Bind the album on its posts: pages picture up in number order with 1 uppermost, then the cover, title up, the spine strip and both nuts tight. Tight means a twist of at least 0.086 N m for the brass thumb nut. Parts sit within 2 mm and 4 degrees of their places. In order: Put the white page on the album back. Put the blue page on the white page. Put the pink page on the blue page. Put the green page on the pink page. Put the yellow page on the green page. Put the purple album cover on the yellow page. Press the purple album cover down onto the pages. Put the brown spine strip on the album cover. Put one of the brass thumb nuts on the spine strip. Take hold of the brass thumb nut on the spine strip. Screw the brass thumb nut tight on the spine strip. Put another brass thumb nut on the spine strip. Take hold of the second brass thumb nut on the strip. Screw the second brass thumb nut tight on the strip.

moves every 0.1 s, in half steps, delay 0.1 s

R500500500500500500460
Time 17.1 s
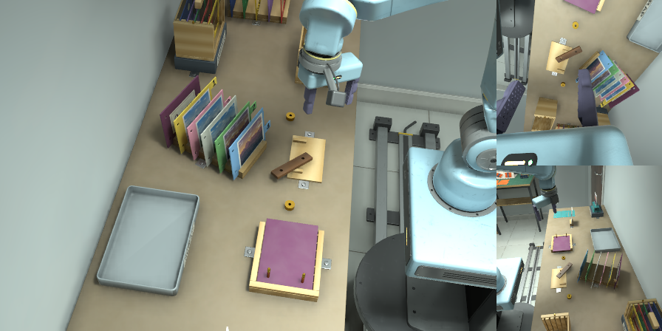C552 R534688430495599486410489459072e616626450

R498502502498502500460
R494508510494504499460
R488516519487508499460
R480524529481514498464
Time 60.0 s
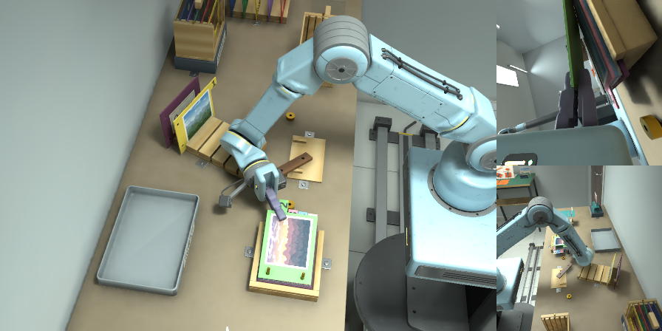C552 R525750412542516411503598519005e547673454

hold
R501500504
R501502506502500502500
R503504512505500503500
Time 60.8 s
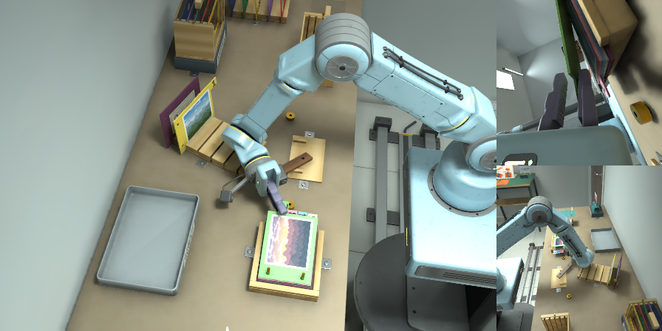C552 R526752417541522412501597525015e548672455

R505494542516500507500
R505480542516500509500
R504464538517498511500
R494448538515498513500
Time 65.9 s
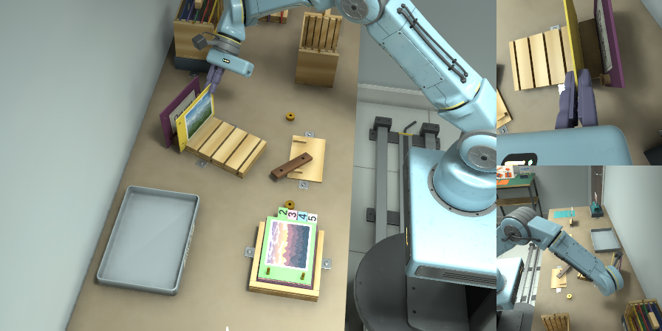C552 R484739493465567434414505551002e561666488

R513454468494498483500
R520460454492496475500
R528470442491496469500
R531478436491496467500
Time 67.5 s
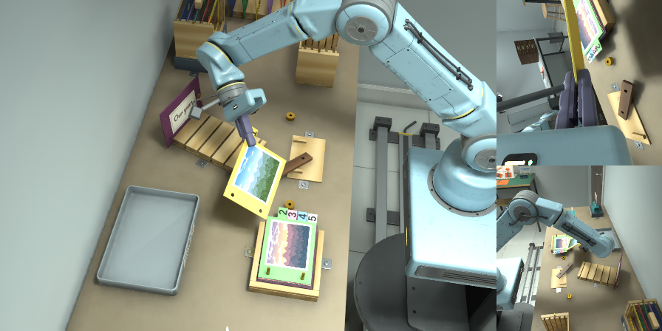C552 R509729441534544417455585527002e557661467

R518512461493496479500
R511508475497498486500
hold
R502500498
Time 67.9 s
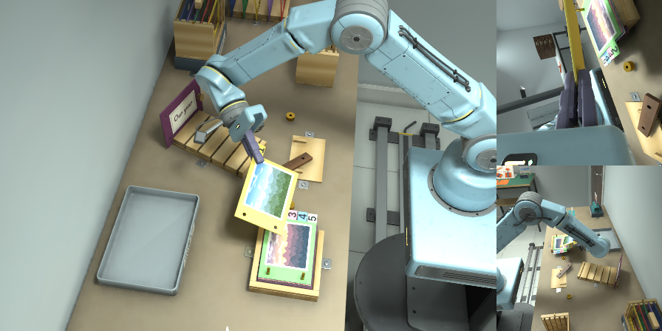C552 R513731434542536417467592523002e555664464

hold
hold
R506506488497498495500
R512512473495498485500
R520522454492496475500
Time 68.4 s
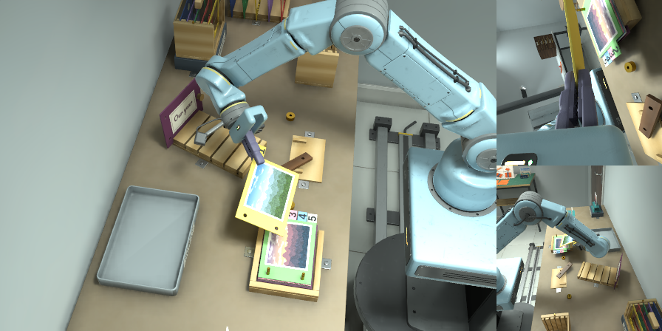C552 R513731433543535417468592522002e554664463

R526528443491494469500
R526532441491494469500
R525536445491496471500
R521534456493498477500
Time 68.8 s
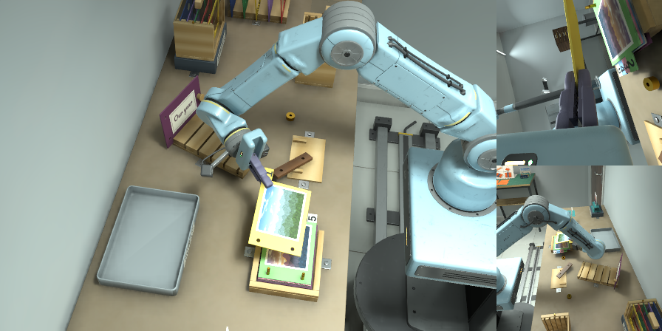C552 R518737421552519417488598515002e549670459

R514530470494498483500
R509524484
R503518495499500496500
R502514500
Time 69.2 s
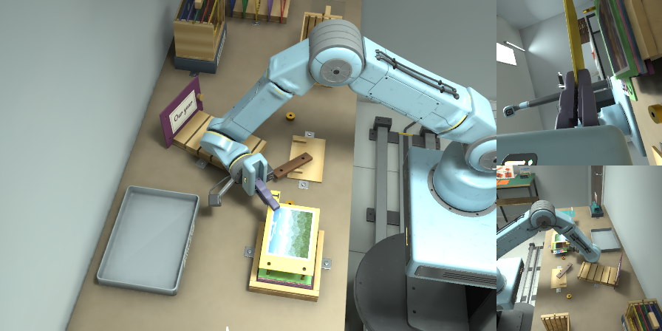C552 R522744414555508417501599511002e545677456

R500512500
R498512500
R500512500502500500500
R500510500504500499500
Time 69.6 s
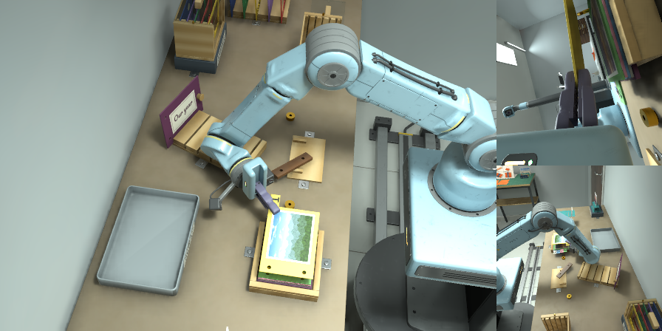C552 R522747414555508417502599511002e544679456

R500508498506500501500
R500506498508500500500
R500504498510500498500
R500504498508500498500
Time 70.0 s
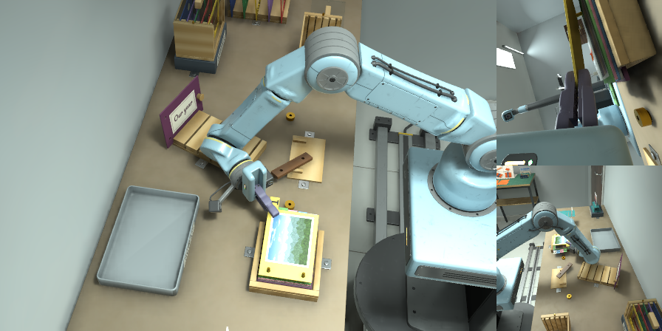C552 R522749414555512418502599516002e544679454

R500504498504500499500
R500502500502500500500
hold
hold
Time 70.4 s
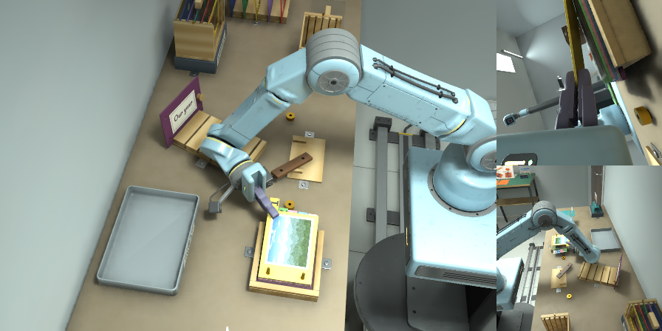C552 R522749414555515418503598520002e544679452

R500500500500500500510
R500500500500500500509
hold
hold
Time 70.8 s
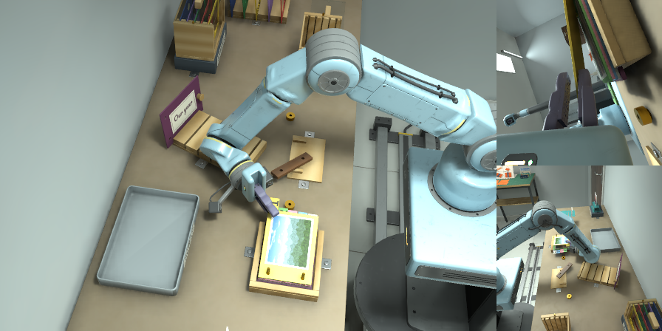C552 R522749413555515418503598520015e544678452

R500500502
R501502506502500502500
R503506512505500503500
R504508518507500505500
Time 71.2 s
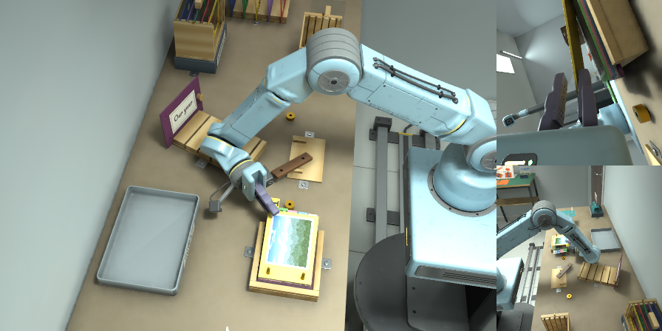C552 R522750414555516418502598521015e544678452

R504508526510500506500
R504508534512500510500
R505502542515500511500
R508492543515500511500
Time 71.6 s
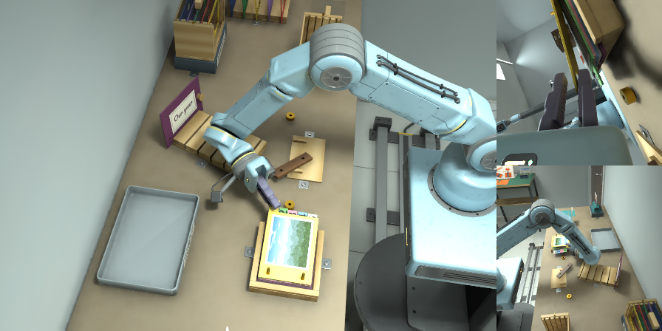C552 R523752421554526420497596529015e545676453

R505476542515500511500
R500456537515500513500
R490444539514500517500
R480440546511500522500
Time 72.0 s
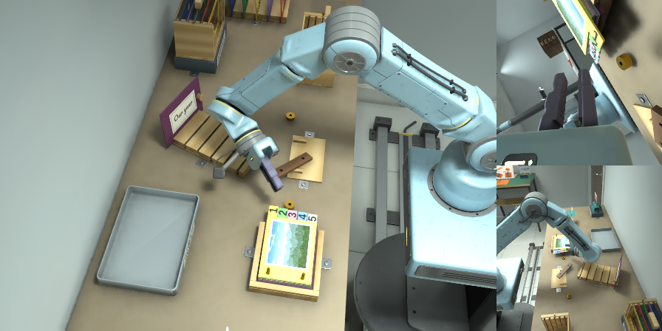C552 R523744430550540423488591539015e551667454

R467442555509500529500
R455448564506500534500
R450456571504500536500
R449464573504500538500
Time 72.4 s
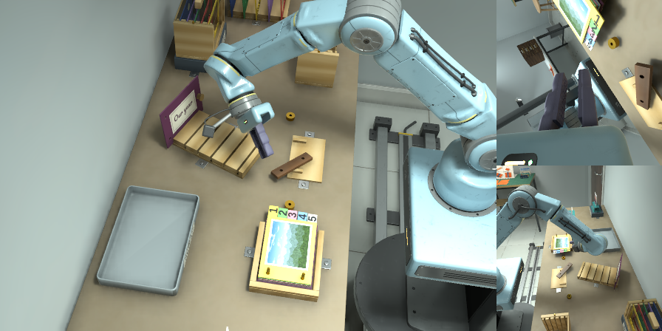C552 R515733443539555426468583545015e558659458

R450468571503500538500
R448474571503500538500
R448480571504500536500
R448486571504500538500
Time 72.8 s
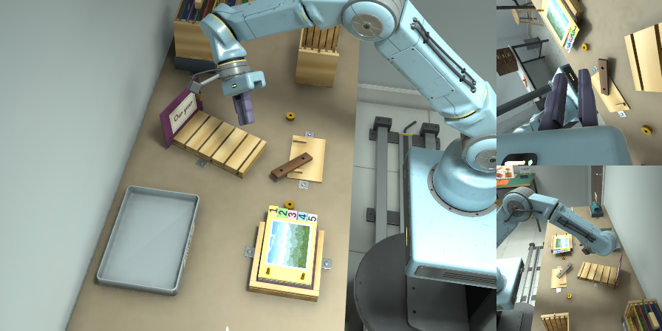C552 R504726459521565427445570547015e560657466

R447492574503502538500
R449494573503502538500
R448500571504500538500
R448506571504500538500
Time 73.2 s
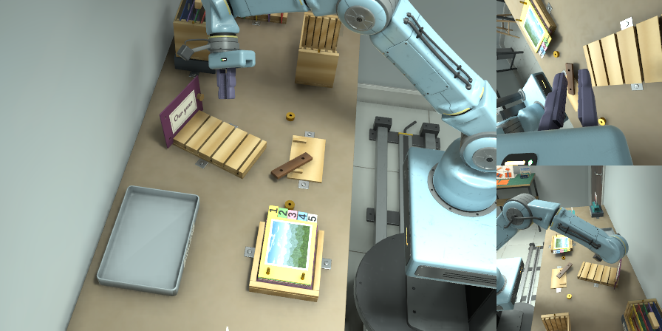C552 R493724475501570429428550548015e560660474

R448510571504502538500
R449516573504502538500
R450520569504500536500
R454522562504500534500
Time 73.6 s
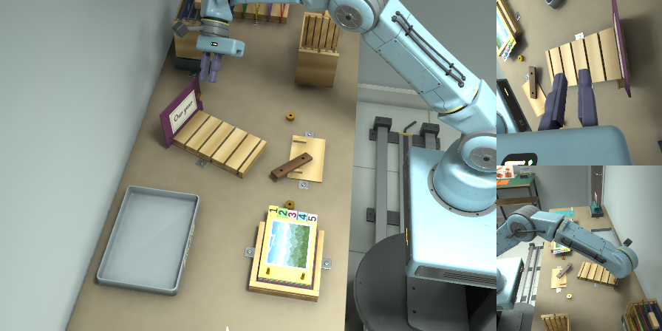C552 R481726490481570431417526550015e558667483

R464520549502502528500
R475516534500502518500
R486510518500500510500
R495504505
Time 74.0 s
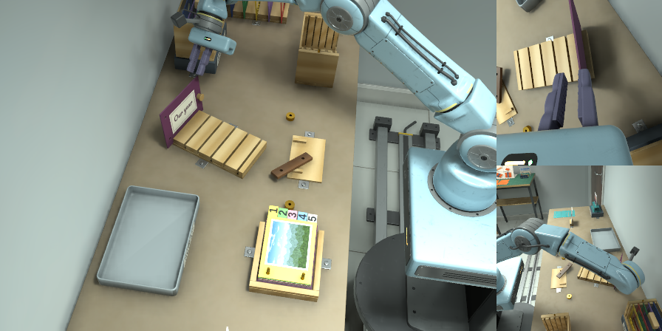C552 R474730500468566432414510551015e556675491

hold
hold
hold
R500510500
R502522498
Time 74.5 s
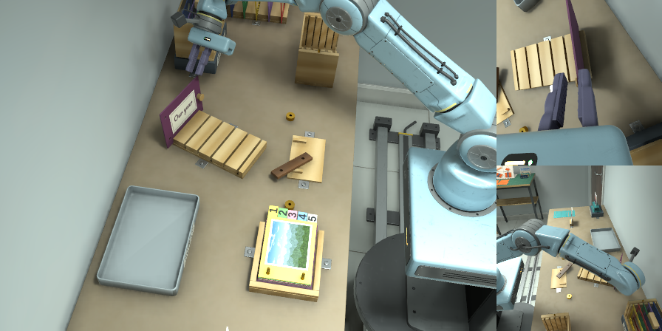C552 R474730500467566432414509551015e556675492

R503536497
R507538494500500502500
R509532494503500503500
R509520494503500505500
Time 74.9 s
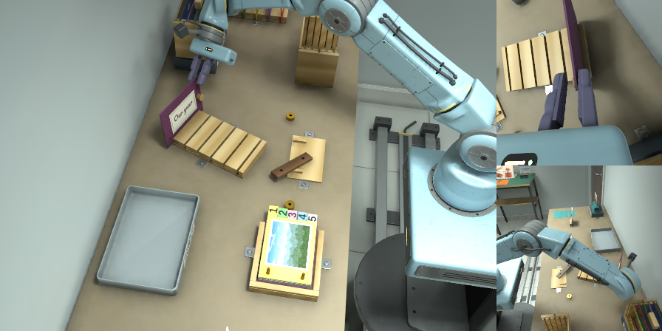C552 R475738500467566433414508551015e555676492

R507512496503500505500
R506508499503500503500
hold
hold
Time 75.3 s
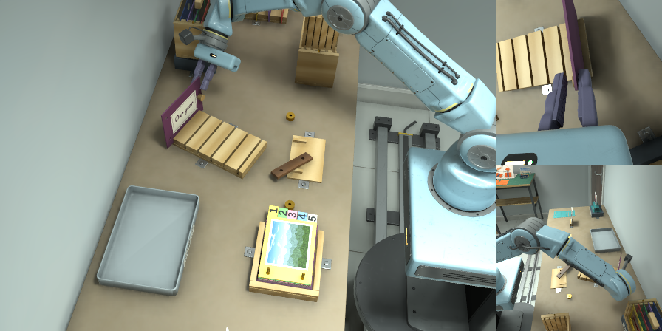C552 R476740499465566434414504551015e556674491

R500500500500500500485
hold
hold
hold
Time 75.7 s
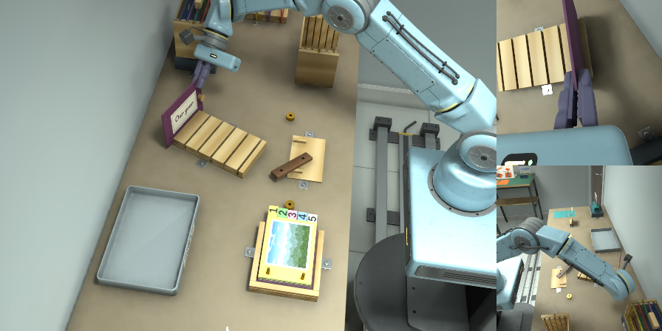C552 R476740499465566434414504551002e556674491

hold
hold
R498492500
R498482498
R503468493499500496500
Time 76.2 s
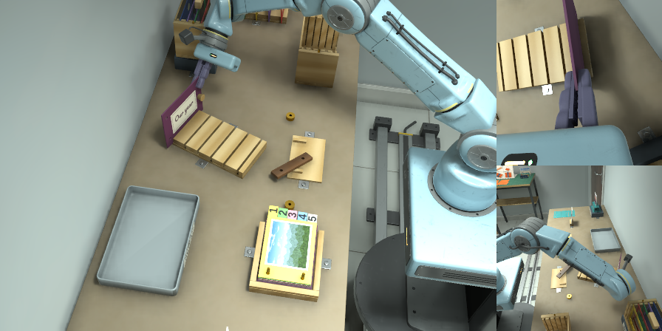C552 R476740499465566434414505551002e556674491

R507460486498498492500
R517458467494496483500
R526458451492496475500
R533468439491496469500
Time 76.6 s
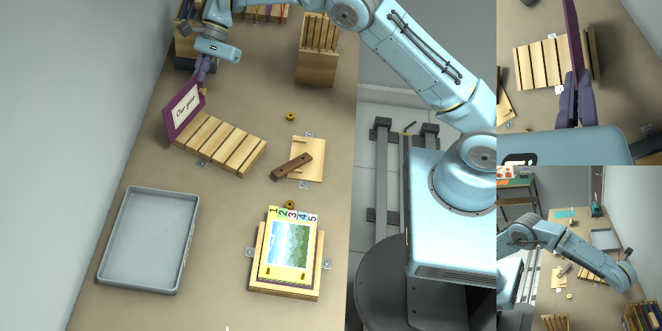C552 R478732495470567432414511549002e558670488

R538478432490496465500
R539486430490496465500
R539488428488494466500
R539492428488494464500
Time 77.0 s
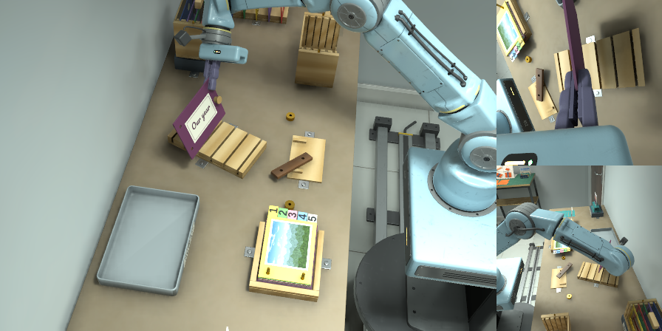C552 R486726481489568427418535546002e559665481

R539496428490494463500
R541498427490494463500
R539502430488494466500
R538506432488494466500
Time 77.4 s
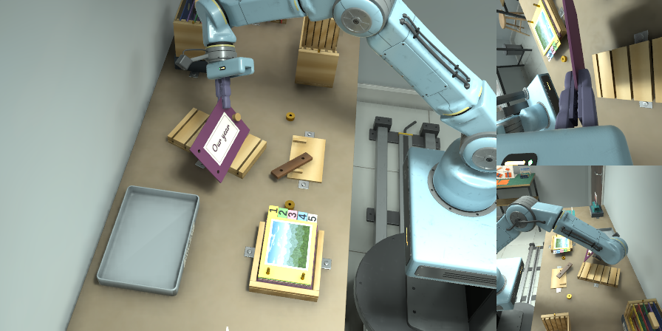C552 R495725465510562422430560538002e558662474

R539508430490494463500
R538512430490496463500
R538516430490496465500
R535516437491494469500
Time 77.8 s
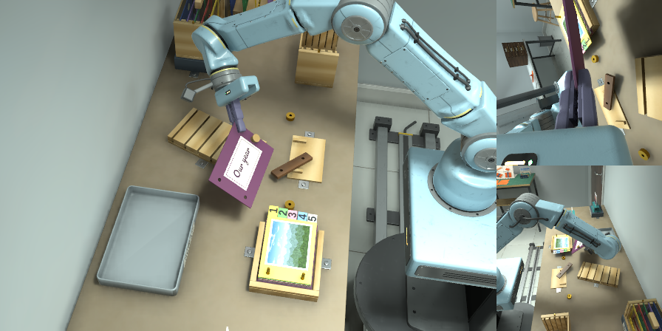C552 R504727449529550418448580530002e556663468

R530514444489496472500
R522512460493498479500
R513508475497498486500
R506504488
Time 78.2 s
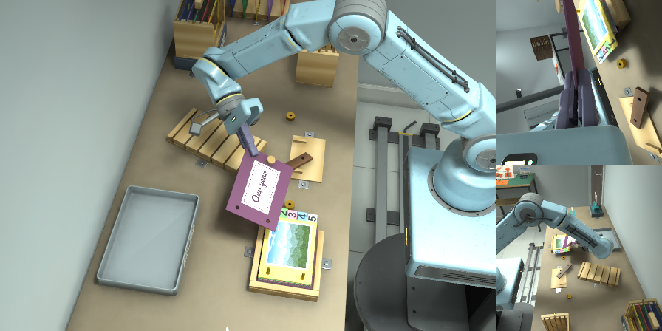C552 R510730437541537417465591524002e554665464

hold
hold
hold
R507504486497498495500
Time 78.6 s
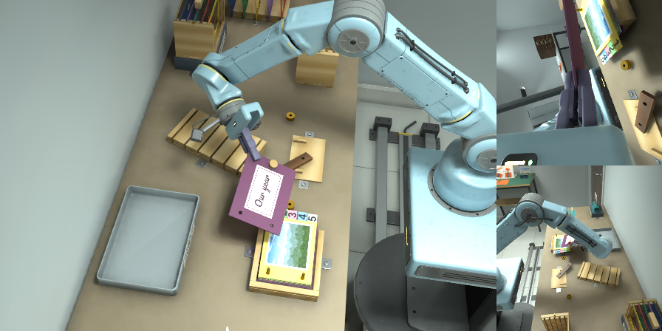C552 R511731435542536417467592523002e553665463

R518512469495498485500
R527522449492496475500
R535530437491496469500
R533532437491496469500
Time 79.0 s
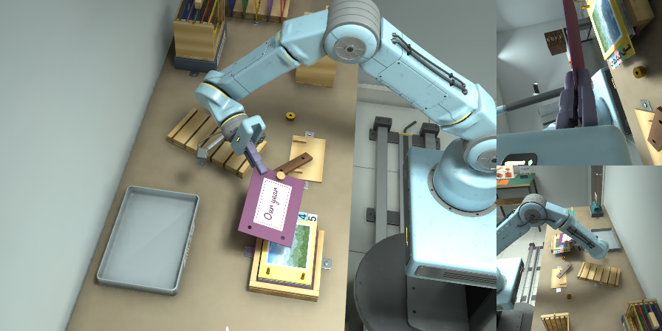C552 R516734427548526416480596518002e552667461

R530534444491496471500
R523532456493496477500
R516530470495498485500
R509524484496498491500
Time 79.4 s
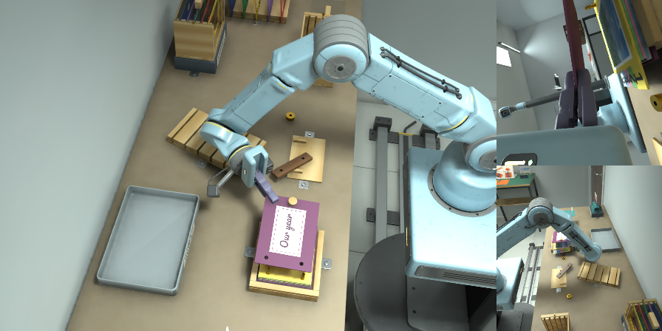C552 R522741416555511417498599512002e547674456

R505518493499500496500
R502516500
R500512500
R498512500
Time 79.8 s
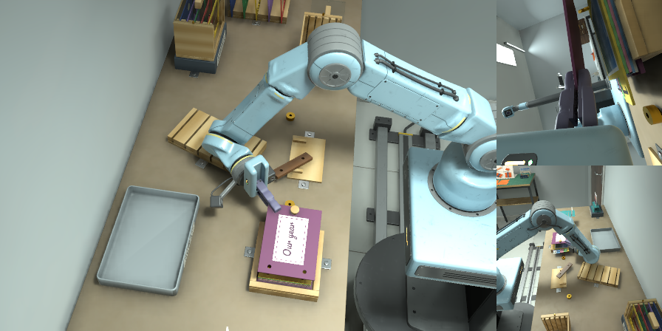C552 R523746415555509417501599511002e545677454

R500510500
R500508500504500499500
R500506500506500499500
R500504498508500498500
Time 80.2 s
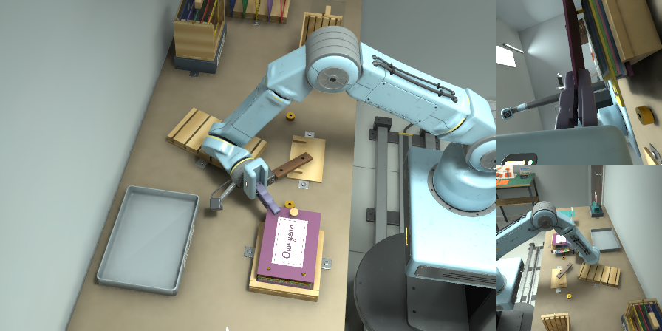C552 R522748415555510417502599513002e544679454

R500502498510500498500
R500500498508500500500
R500500498504500501500
R500500500502500500500
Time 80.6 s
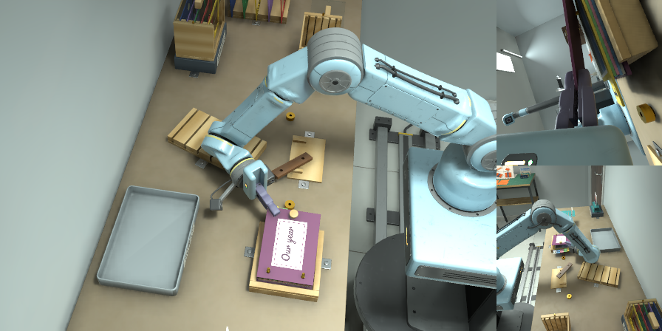C552 R522748414555515418502598519002e544677451

hold
hold
R500500500500500500510
R500500500500500500509
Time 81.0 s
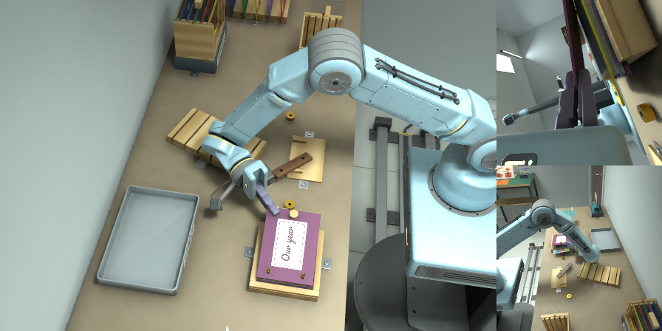C552 R522748414555515418503598520002e544677451

hold
hold
R500502502
R501504506
R502506510502500502500
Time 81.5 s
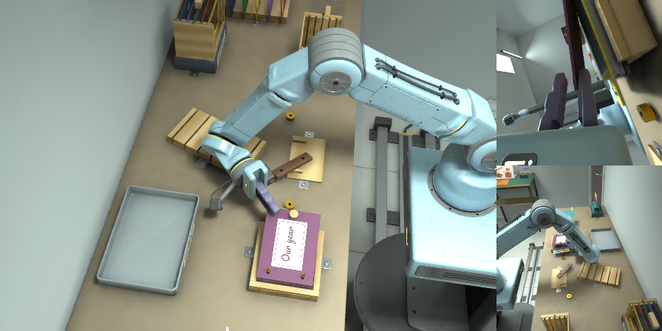C552 R522748414555515418503598520015e544677451

R502508516
R503510524503500503500
R505510532505500503500
R506504536507500503500
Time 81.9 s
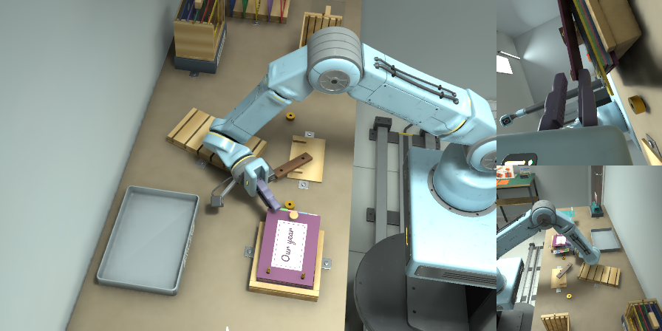C552 R523750418555517418501598521015e544678453

R505496540507500505500
R507482539508500506500
R506466536508500508500
R505464530511502514521
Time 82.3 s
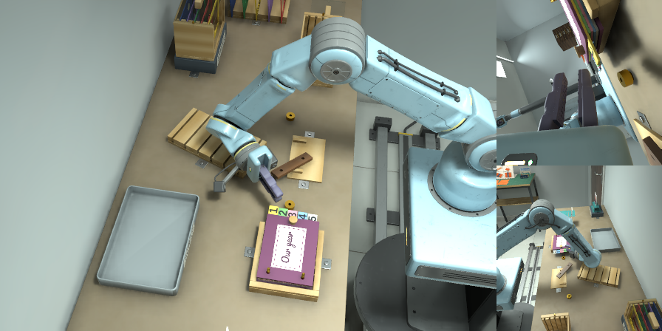C552 R524749426554524419498596527015e546674456

R502470528514504526500
R502484528519508537500
R501504533523510546500
R500516535526510552500
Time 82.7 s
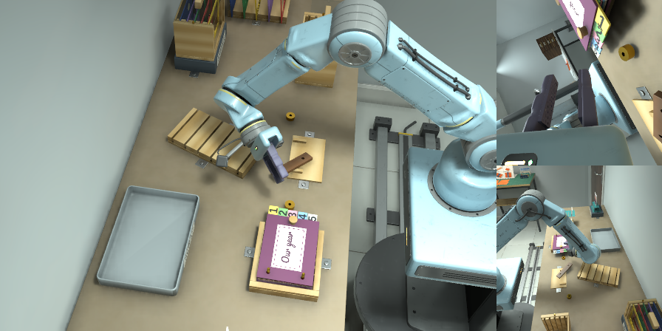C552 R525743433544542421481591537033e554663455

R498518537527512555500
R498518537527512555500
R497518540527512555500e550456495
R497518540527512555500
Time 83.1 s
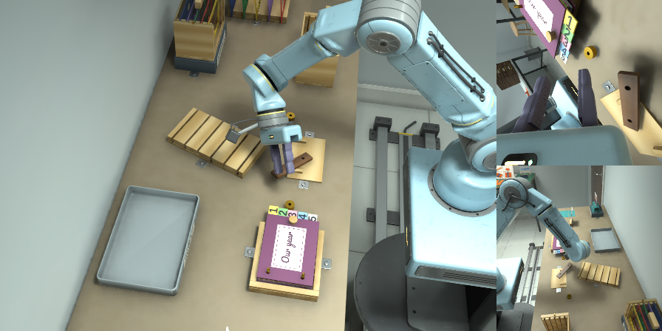C552 R525747441514569429452567556036e565652450

R497514542527512555500
R496512538526512553500
R496510536523510548500
R498510529519508539500
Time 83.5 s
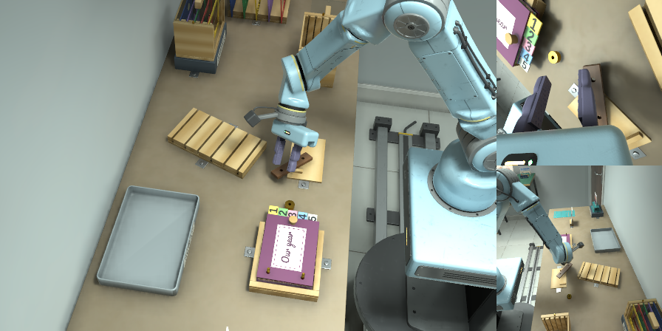C552 R524750449476579444437531571036e575644451

R499506521514506528500
R498502511509504514500
R499500504503502505500
hold
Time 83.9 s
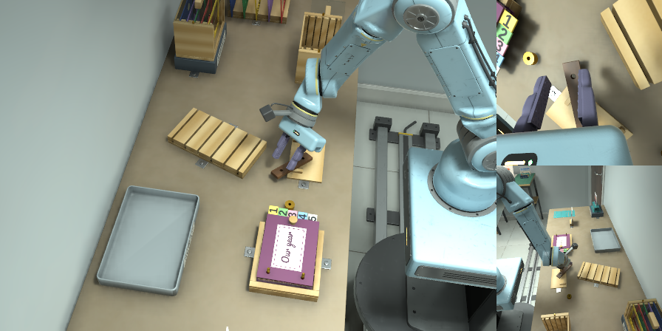C552 R524752454456578455436509577036e577642452

hold
hold
R500506500
R500514498
R502522498
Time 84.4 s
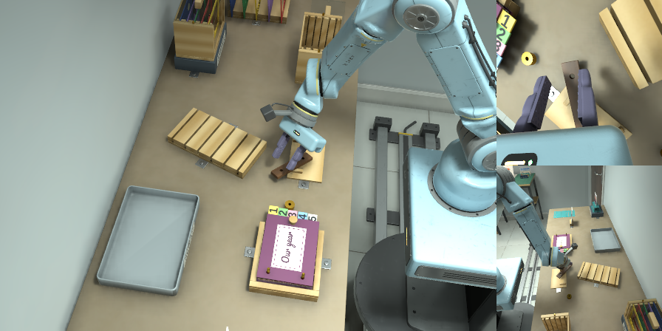C552 R524752454456577455436508577036e577642452

R502526498
R502526498
R503520497
R503512497
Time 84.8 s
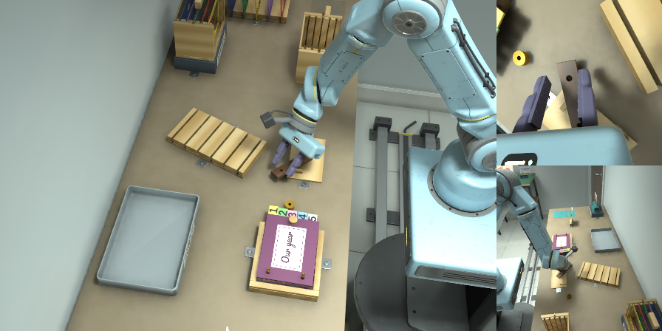C552 R524757454456577455436508577036e573645452

R502506498
hold
hold
R500500500500500500464
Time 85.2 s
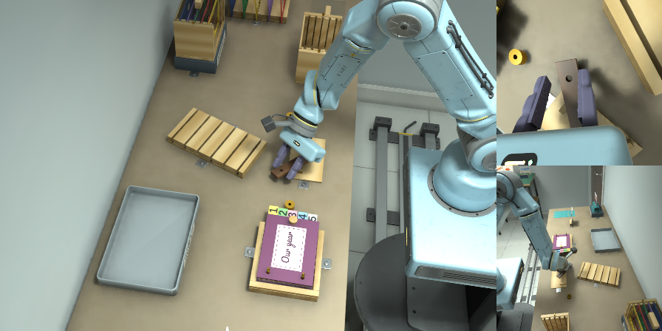C552 R524759453456577455436508577036e571646452

hold
hold
hold
hold
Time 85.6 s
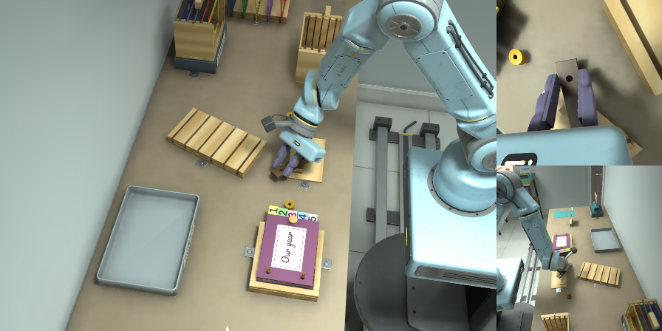C552 R524759453456577455436508577023e571646452

hold
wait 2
R500494500
R499484496500502500500
R498472484504506499500
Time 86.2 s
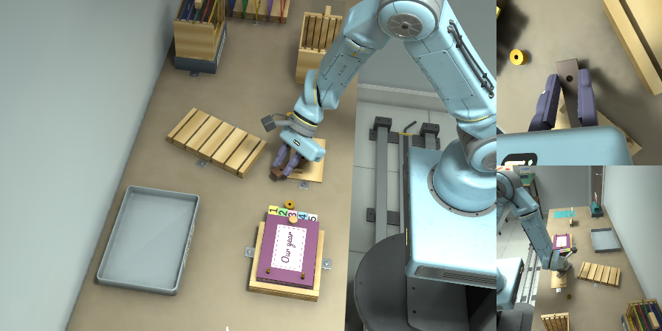C552 R524758453456577455437508577023e572646452

R497464470510510498500
R493462452514518497500
R492464438518524496500
R492468426520528498500
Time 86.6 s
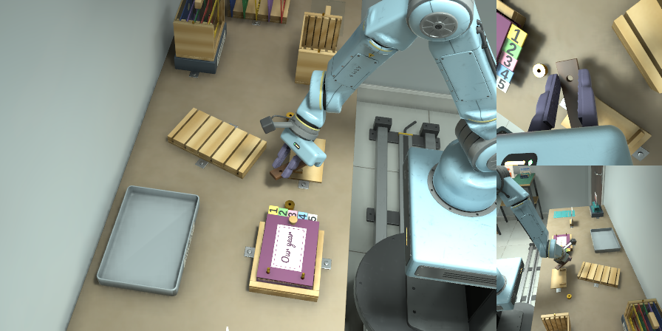C552 R523751445453581466445503583023e581640445

R492472420518530498500
R490476418514532499500
R489478416513532501500
R490482410509534502500
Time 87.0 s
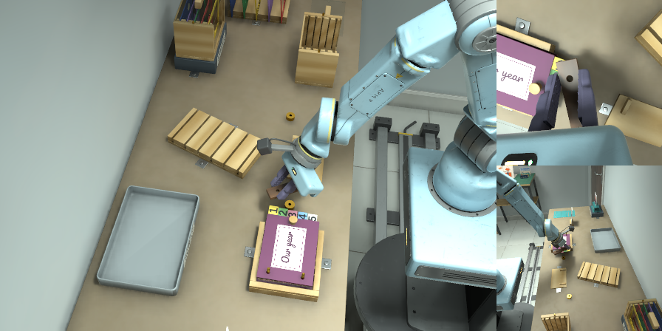C552 R521745427449585488466493594023e593635432

R491488408504534501500
R491494406498534502500
R489498408495534503500
R489504408492532502500
